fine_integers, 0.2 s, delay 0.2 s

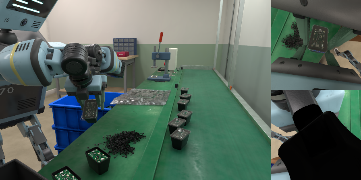R 557 116 171, -36 44 -82, 75 66 3, 51. L 540 137 145, 22 -18 -96, -75 -66 -5, 62. Camera 1098 -254 390, -63 73 -26, 75 66 0
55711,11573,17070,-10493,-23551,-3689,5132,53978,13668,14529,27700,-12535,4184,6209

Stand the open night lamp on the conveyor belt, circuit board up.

55808,11432,17267,-10491,-23544,-3696,4100,54039,13594,14470,27705,-12529,4178,3102
